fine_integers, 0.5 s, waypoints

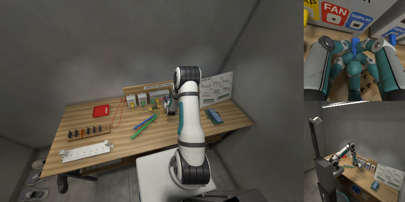R 643 -155 56, 77 -23 -60, -51 -79 -34, 19, tips 0 -22 146, 19 -6 146, 6 7 144, 12 -17 93, -9 -3 145. Base. Head -14 49. Camera 19 167 878, 64 -16 -75, -24 -97 0
64277,-15450,5579,-25647,9942,-13724,1929,0,-2243,14648,1917,-586,14640,553,750,14399,1247,-1712,9307,-915,-332,14478,0,0,0,-2432,8502

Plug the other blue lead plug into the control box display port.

65830,-15835,5779,-26001,9965,-12763,459,0,-2267,14619,1829,-556,14609,-176,156,13835,1241,-1710,9334,-67,236,13884,-15,1,-1,-2415,8502
